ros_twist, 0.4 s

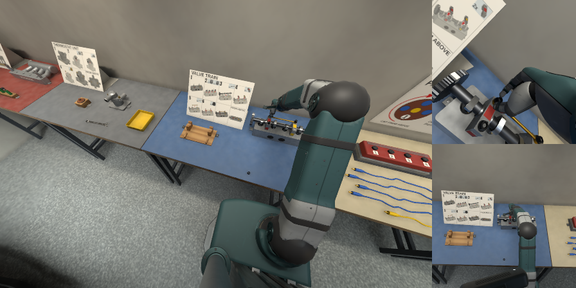R 700 32 144, 4 0 -100, 100 2 4, 8, tips 16 30 125, 16 61 125, 6 44 69. Base. Camera 8 191 780, 52 14 -84, 26 -97 0

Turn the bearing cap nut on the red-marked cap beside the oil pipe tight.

twist: {linear: {x: 0.000, y: 0.000, z: 0.000}, angular: {x: 0.00, y: 0.00, z: 0.00}}
gripper: {position: 0.000}
thumb: {thumb_x: -0.021, thumb_y: 0.022, thumb_z: -0.001}
index: {index_x: 0.020, index_y: -0.021, index_z: -0.001}
middle: {middle_x: 0.000, middle_y: 0.000, middle_z: 0.000}
cmd_vel: {linear: {x: 0.000, y: 0.000}, angular: {z: 0.000}}
